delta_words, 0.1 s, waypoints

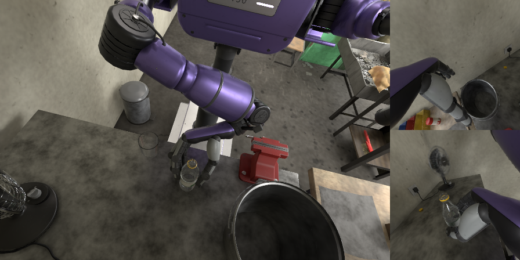R 59 691 245, -22 64 -73, -96 0 29, 52, tips 27 42 217, 36 119 219, 7 121 219, -22 115 213, -48 118 191. L 315 207 89, 0 100 0, 21 0 98, 168, tips 26 19 216, 37 -182 218, 7 -183 219, -22 -184 213, -49 -181 180. Camera 773, 10 83 54, 99 -12 0

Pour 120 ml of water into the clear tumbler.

R left 5 up 10 away 10 close 15t502523495i499486497m500492498r500500500l500500500 L left 1
